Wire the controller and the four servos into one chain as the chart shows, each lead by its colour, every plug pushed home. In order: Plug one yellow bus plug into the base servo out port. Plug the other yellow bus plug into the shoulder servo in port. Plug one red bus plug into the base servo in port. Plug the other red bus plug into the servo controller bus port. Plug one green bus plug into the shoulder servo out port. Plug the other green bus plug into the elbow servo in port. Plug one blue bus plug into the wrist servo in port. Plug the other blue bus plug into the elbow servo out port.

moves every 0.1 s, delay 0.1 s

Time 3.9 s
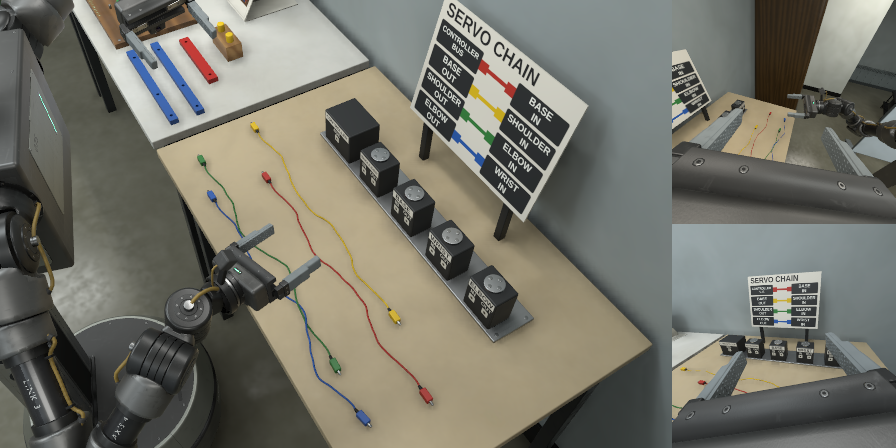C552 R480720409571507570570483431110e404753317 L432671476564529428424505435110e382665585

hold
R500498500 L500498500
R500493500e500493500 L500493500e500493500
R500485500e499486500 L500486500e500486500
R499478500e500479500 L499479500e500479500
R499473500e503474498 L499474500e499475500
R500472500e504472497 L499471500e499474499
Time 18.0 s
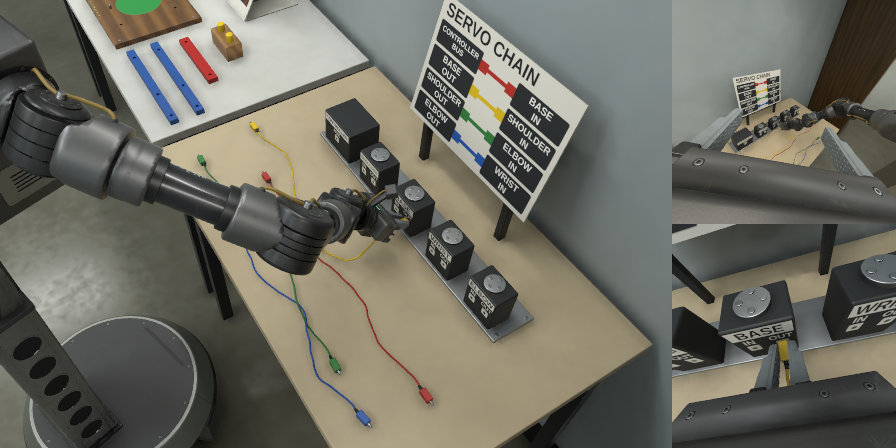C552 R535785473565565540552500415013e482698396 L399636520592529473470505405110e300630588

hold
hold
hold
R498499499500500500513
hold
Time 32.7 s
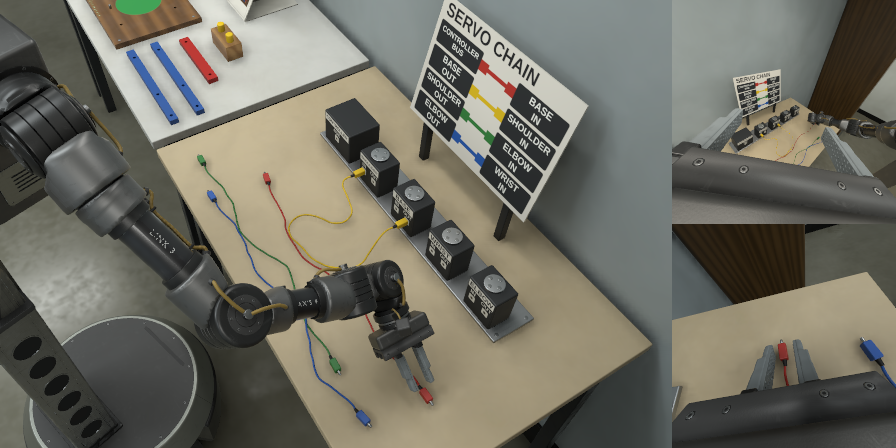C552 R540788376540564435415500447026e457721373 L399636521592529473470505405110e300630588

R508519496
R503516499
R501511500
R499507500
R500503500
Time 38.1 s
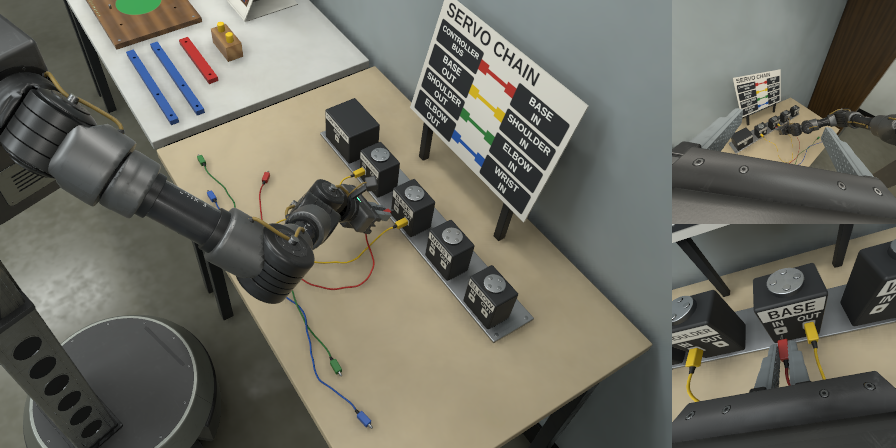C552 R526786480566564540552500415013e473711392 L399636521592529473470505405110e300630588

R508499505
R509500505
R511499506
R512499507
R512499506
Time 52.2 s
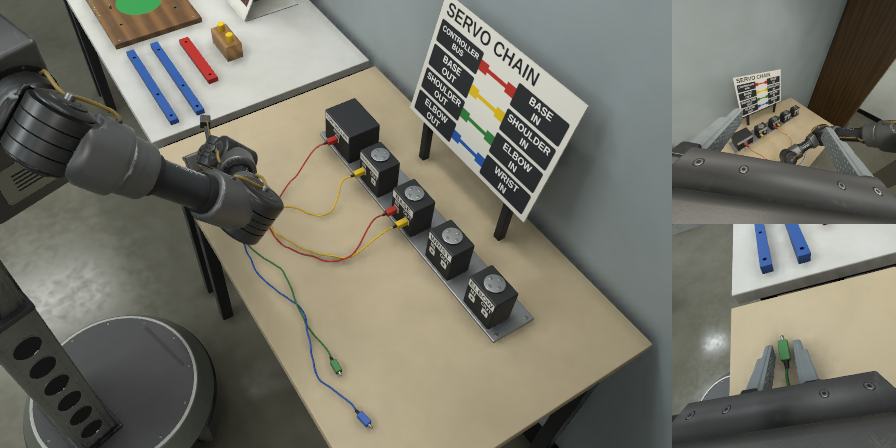C552 R410796531463570562586500551026e457727433 L399636521592529473470505405110e300630588

hold
hold
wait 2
R501497500500502500500
R503492499500506500500
R510486496500511501500
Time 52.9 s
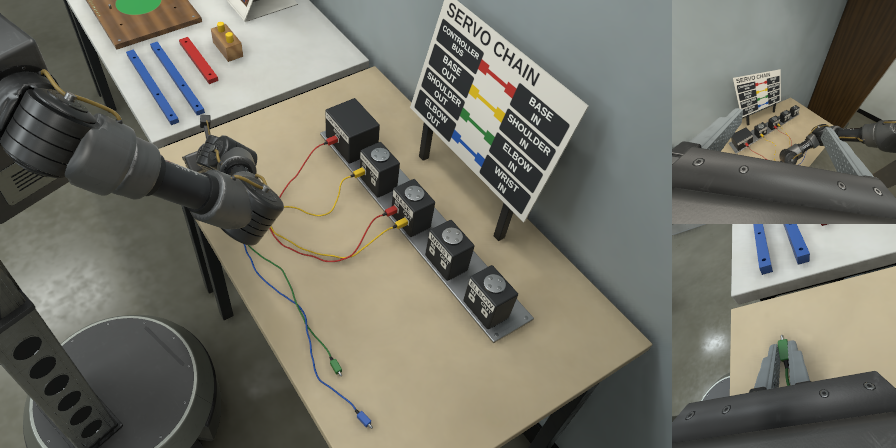C552 R410796532464570562586500551013e457727433 L399636521592529473470505405110e300630588

R520480492500516501500
R532477486500519500500
R541478482500520500500e510497465
R547481479500520500500
R549485477500520500500
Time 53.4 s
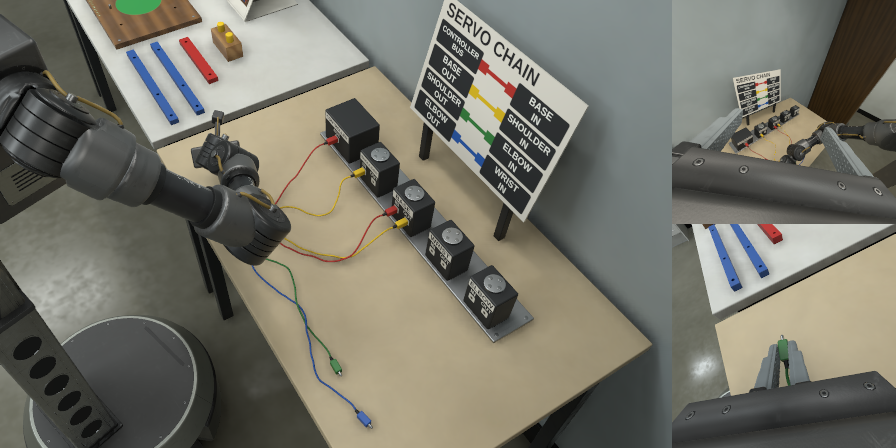C552 R424786526483570570597500523013e461727421 L399636521592529472470505405110e300630588

R551488477500521499500
R551491477500521500500
R552492477500521500500
R552493477500520500500
R553495477500521499500
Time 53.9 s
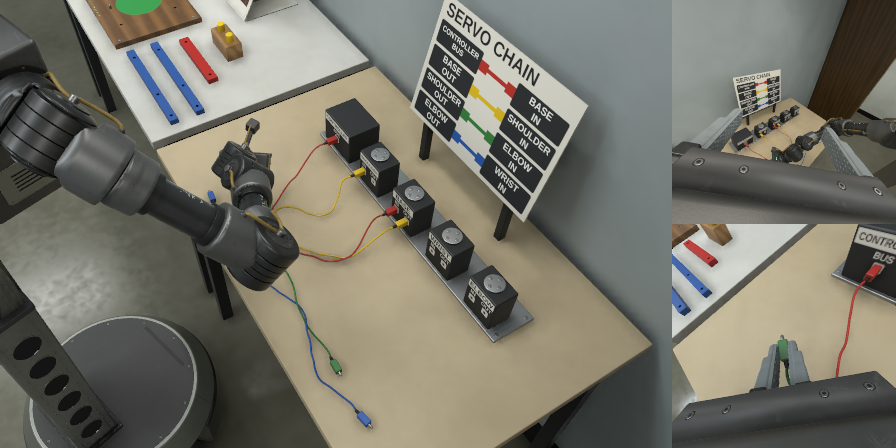C552 R447781516506570571600501491013e466723405 L399636521592529472470505405110e300630588

R553497477500521499500
R553499477500521500500
R554499479500520500500
R554502480500520500500
R553504481500520499500
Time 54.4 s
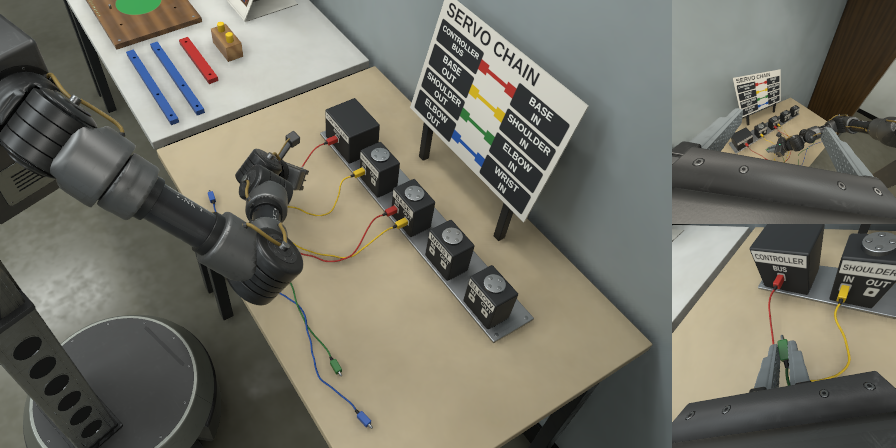C552 R477779504533570564589500454013e468719396 L399636521592529473470505405110e300630588

R554507482500521499500
R554508487500521500500
R550510493500520500500
R543511500499520500500
R531510504499519500500
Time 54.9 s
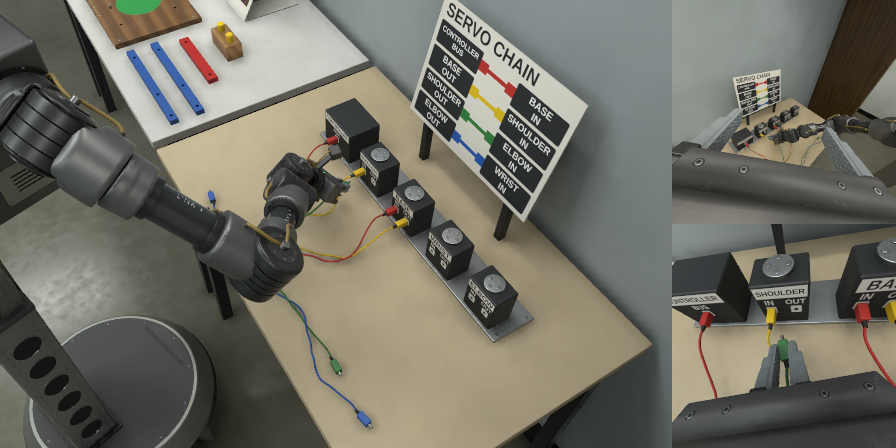C552 R503783498553570548567500426013e468719397 L399636520592529473470505405110e300630588

R521505506500515499500
R511502504500510499500
hold
hold
hold
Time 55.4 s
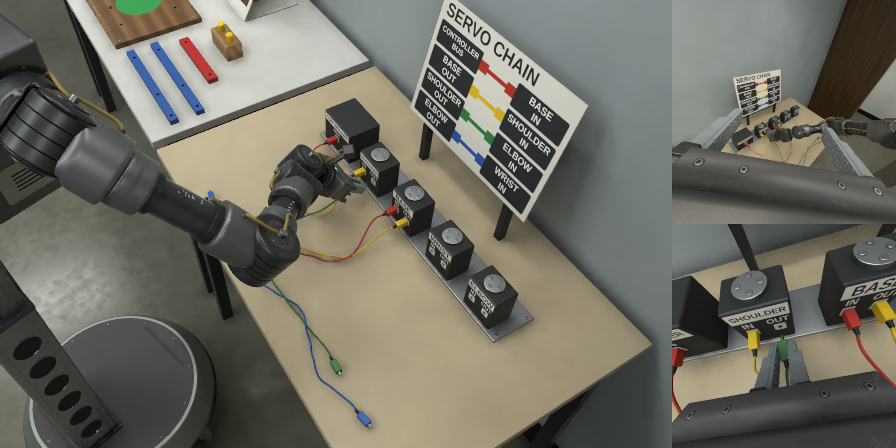C552 R511786500562570537552500415013e466722407 L399636521592529473470505405110e300630588

hold
R504500503
R507500505
R509499505
R508500504
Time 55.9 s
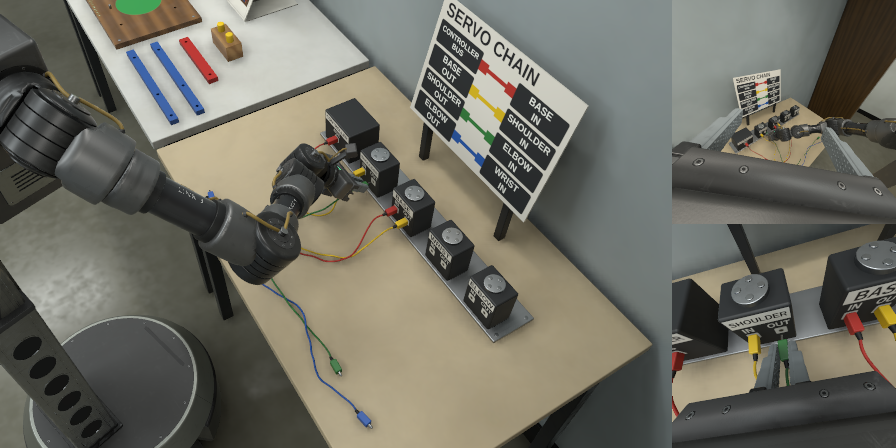C552 R513786501561569537552500415013e467722408 L399636521592529473470505405110e300630588

R508500505
R508500506
R510499506
R512500507
R512500507
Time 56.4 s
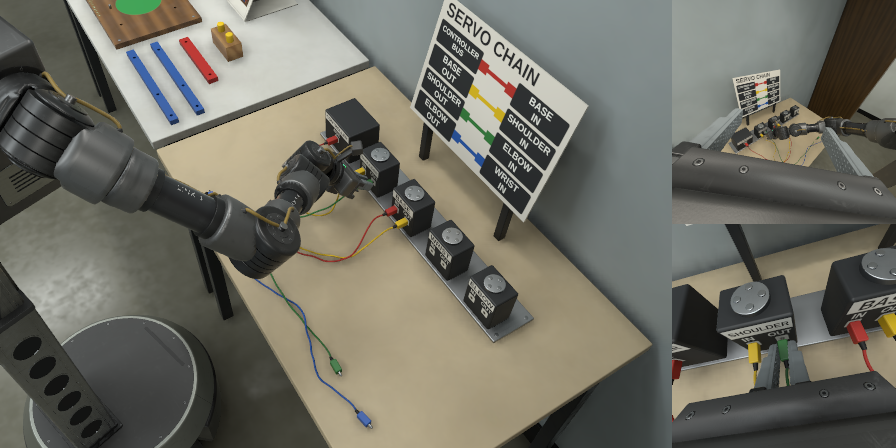C552 R515786503561570537552499415013e467722411 L398636520592529473470506405110e300630588

hold
R503499502
R499499500
R498499499
hold
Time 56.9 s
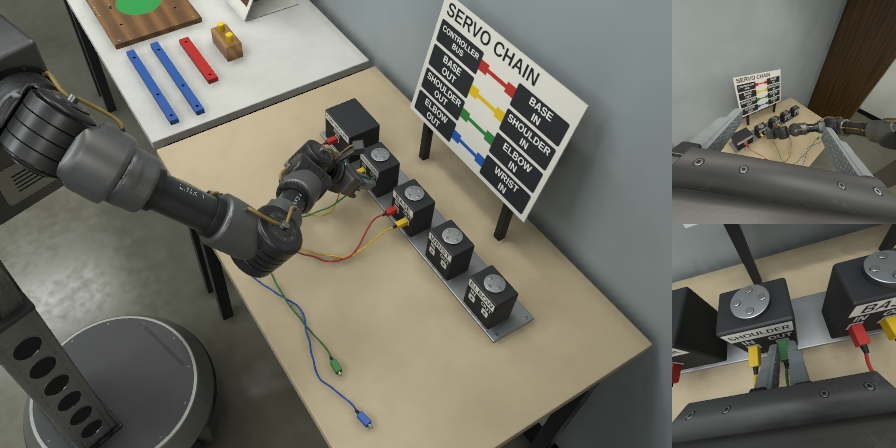C552 R516786503561570537552500415013e467722411 L399636521592529473470505405110e300630588

hold
R499499500500500500513
hold
hold
hold
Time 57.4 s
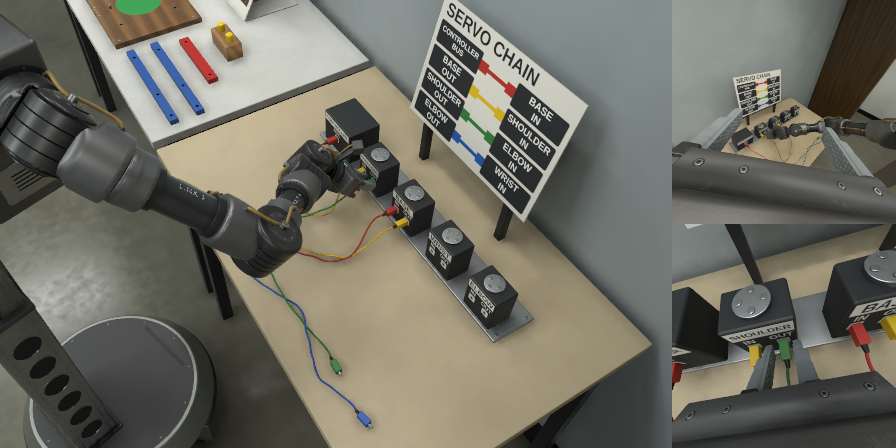C552 R516785503561570537552500415026e467722411 L399636521592529473470505405110e300630588

R499499499
R497496498
R495491496
R489483489501503500500
R484478481501508500500
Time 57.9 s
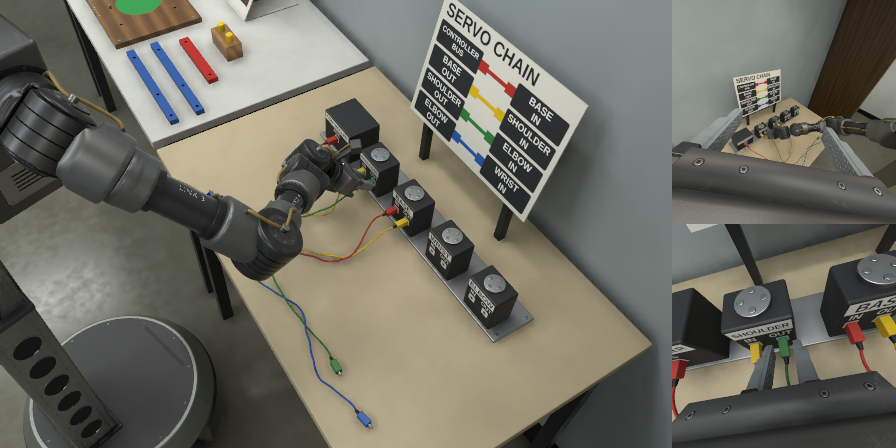C552 R514783502562570537552500414026e467721409 L399636521592529472470505405110e300630588

R482480468500514500500
R483483458500518499500
R485490449500520499500
R487494446500521499500
R490498445500521499500
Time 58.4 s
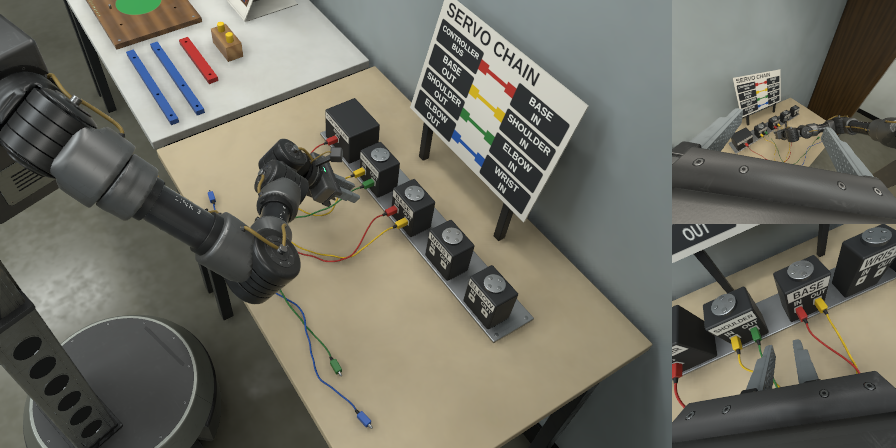C552 R506775483570569521528500404026e467720397 L399636521592529472470505405110e300630588

R491500444499522499500
R492501444499522499500
R492502444500521499500
R493503442500521499500
R493504443499521499500
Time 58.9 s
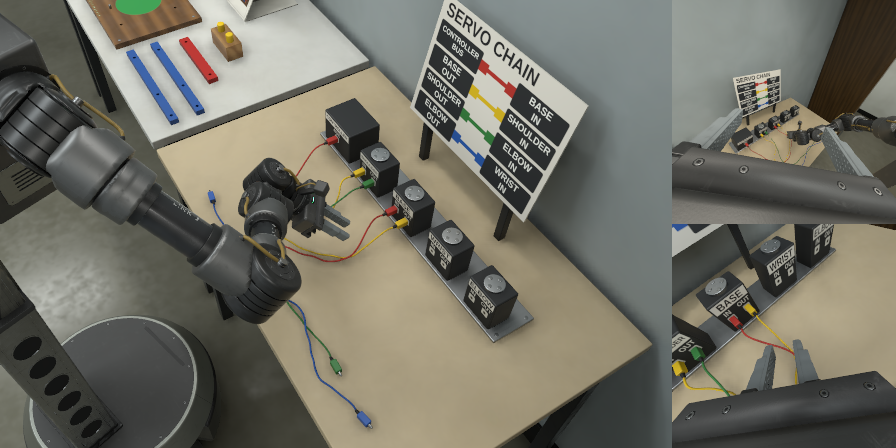C552 R503775455574568495492501400026e468715385 L399636521592529472470505405110e300630588

R493505443499521499500
R494506444499521499500e494495480
R494506444499521499500e493496480
R494507444499521499500e490498480
R494507445499521499500e489499480
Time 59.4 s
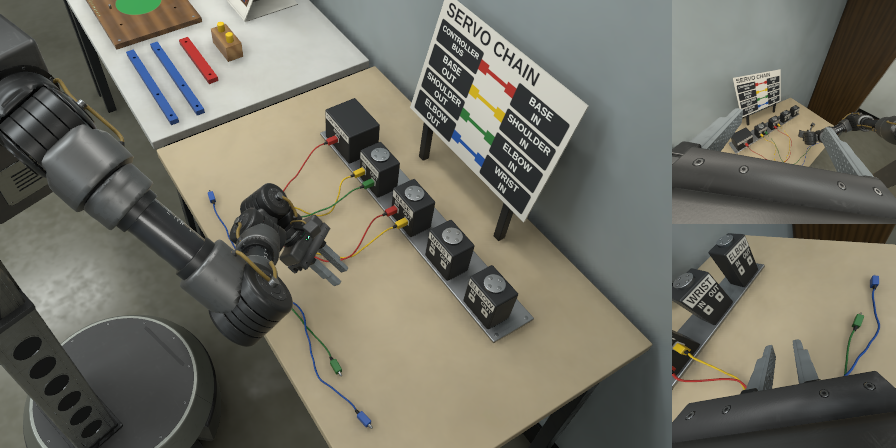C552 R500777427568567469458500409026e465713374 L399636521592529472470505405110e300630588

R494509444499521499500
R494511446499521499500
R495512448499521499500
R496514455499520500500
R496515462499520500500
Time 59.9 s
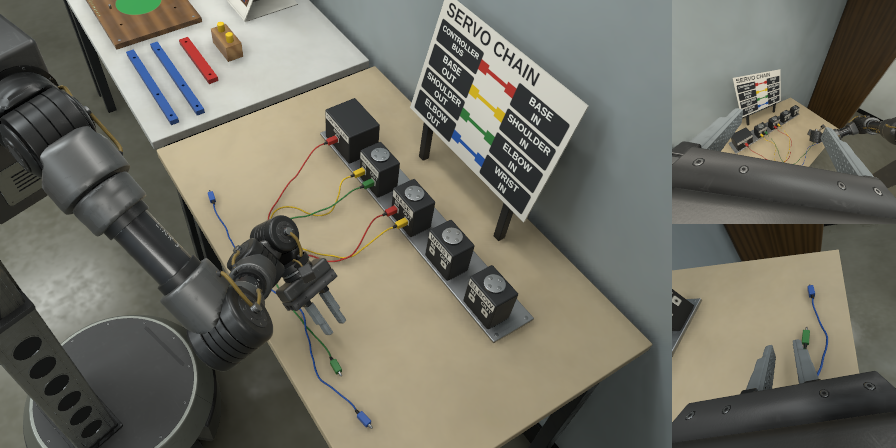C552 R498782400553565446428500430026e458713364 L399636521592529472470505405110e300630588

R497514475499517500500
R498510488499512499500
R499506496499506499500
R500502500
hold
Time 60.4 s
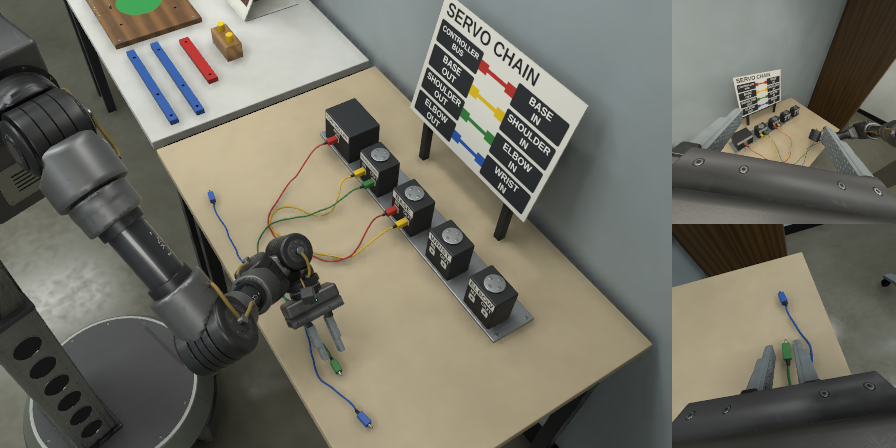C552 R497788391540564435415500447026e453719364 L399636521592529473470505405110e300630588

R500499500500500500500
hold
R502504498500502500500
R505513494500504500500
R505518493500505500500
R502518495
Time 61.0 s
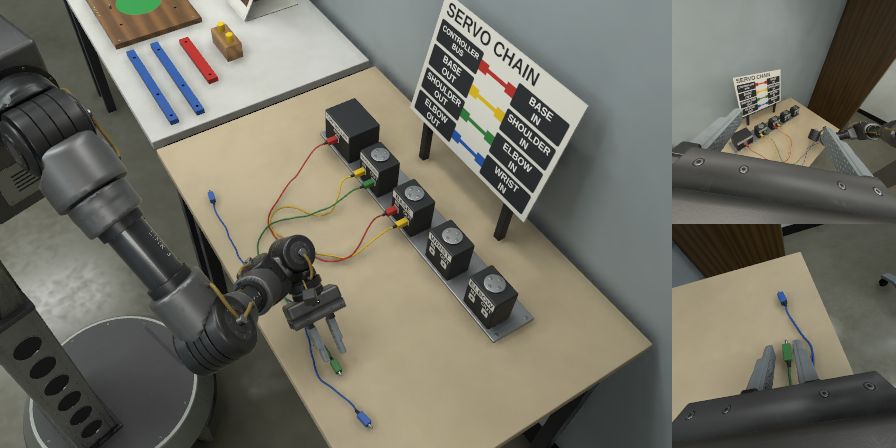C552 R498790390539564434414500449026e451721365 L399636521592529473470505405110e300630588

R500513499
R499509500
R499505501
R500503500
hold
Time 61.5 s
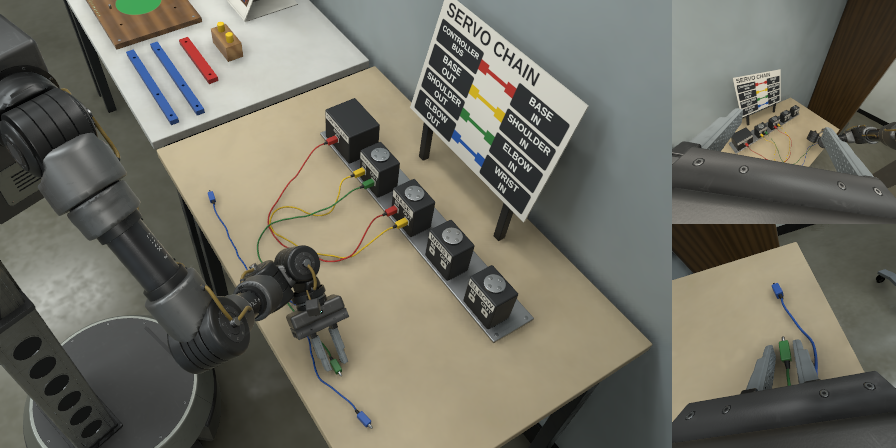C552 R498796389537564433412500452026e448726368 L399636521592529473470505405110e300630588

hold
hold
R500500500500500500474
hold
hold
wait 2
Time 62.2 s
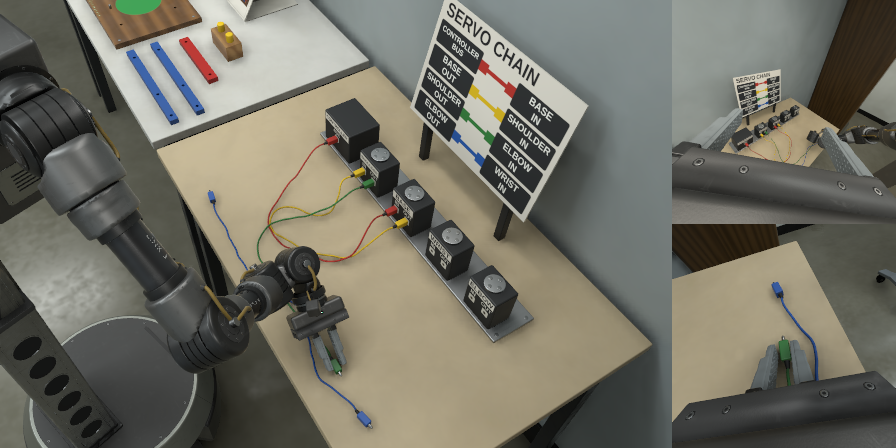C552 R498796389537564433412500452014e448726368 L399636521592529473470505405110e300630588

hold
R500498500500498500500
R501495500500495500500
R504489501500490500500
R508484503500485500500
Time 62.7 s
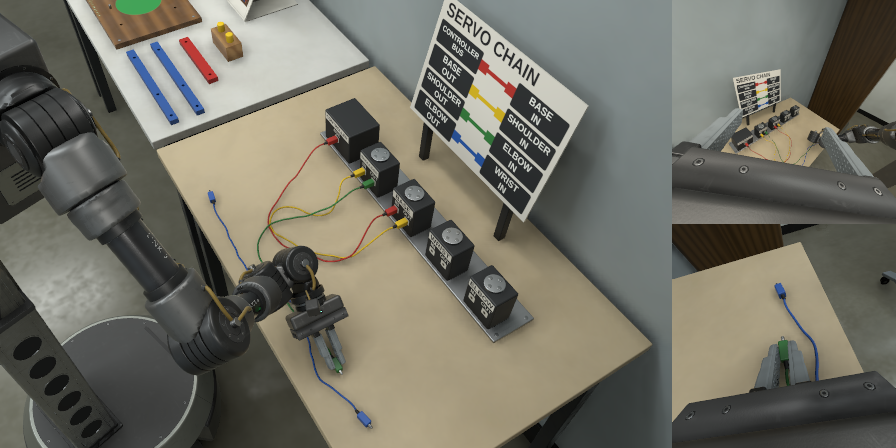C552 R499795389540564435415500448013e448725367 L399636521592529473470505405110e300630588

R515479505500482500500
R521478507500480500500
R526479509500480500500
R529482510500480500500
R531486512501481500500
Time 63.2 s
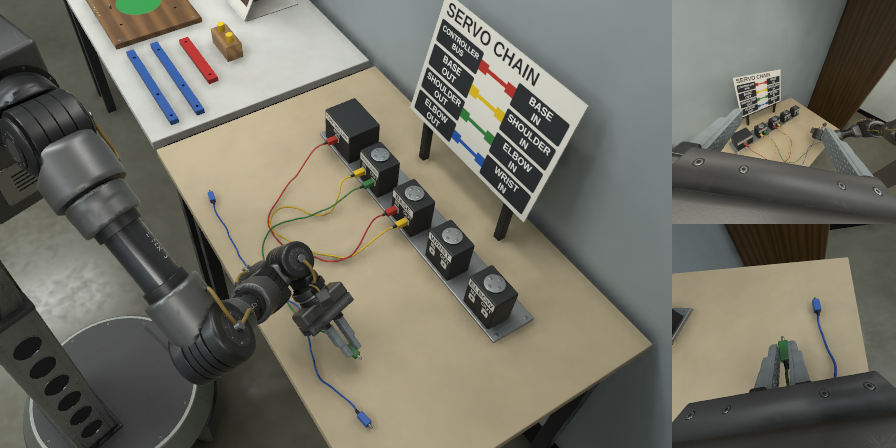C552 R508785393558564450436500424013e452715359 L399636521592529472470505405110e300630588

R532488512501481500500e484508492
R532490512500480500500e479513494
R532492512500480499500
R533494512500480499500
R533496512500481499500
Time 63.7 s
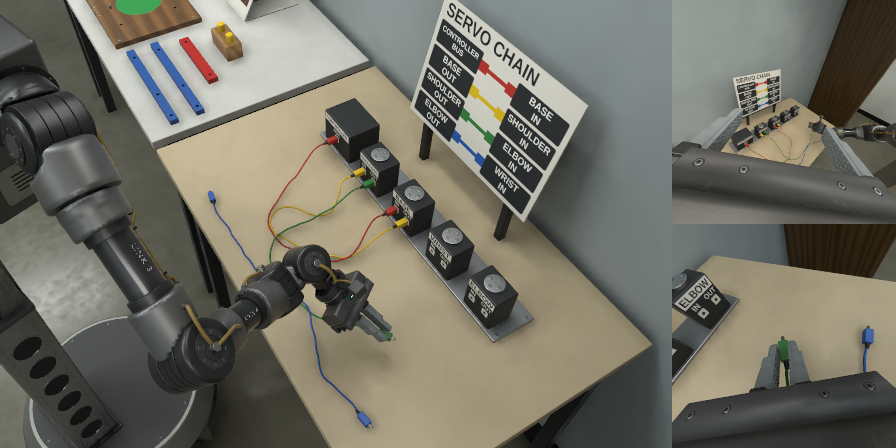C552 R524780399571564472464500407013e445719355 L399636521592529473470505405110e300630588

R533498513500480500500
R532499514501480500500
R531502515501480501500
R531503515501480500500e512496506
R531505515501480500500
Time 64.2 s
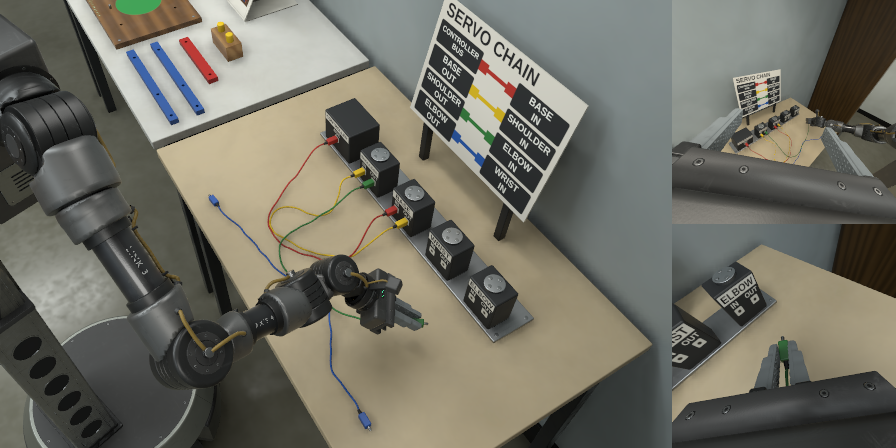C552 R538779405576564495493500400013e444720356 L399636521592529473470505405110e300630588

R529507515501481500500
R529508516500481500500
R528510517500480501500
R526510517500480501500
R521509516500480501500
